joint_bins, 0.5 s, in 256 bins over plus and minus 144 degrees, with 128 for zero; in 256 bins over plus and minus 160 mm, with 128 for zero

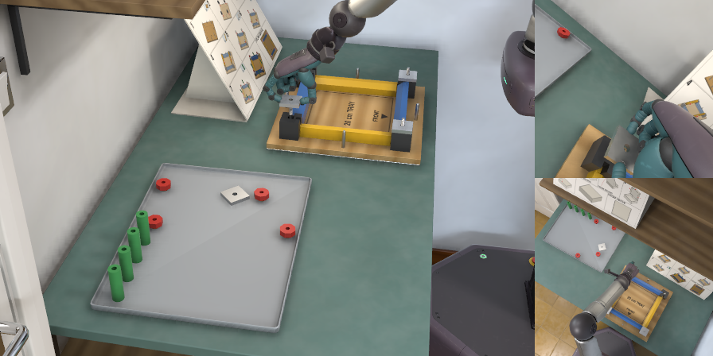R joints -39 47 -30 98 54 8 -26, 617 146 900, 0 0 -100, 100 -2 0, 25, tips 16 20 107, 16 74 108, 6 45 63, -10 43 56, -22 42 51. Torso joints 703. Base. Camera 414 1659 1755, 14 -81 -57, -99 -17 0

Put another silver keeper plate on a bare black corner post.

128 128 128 128 128 128 128 26 128 128 128 128 128 128 128 128 128 128 128 128 128 128 128 128 128 128 128
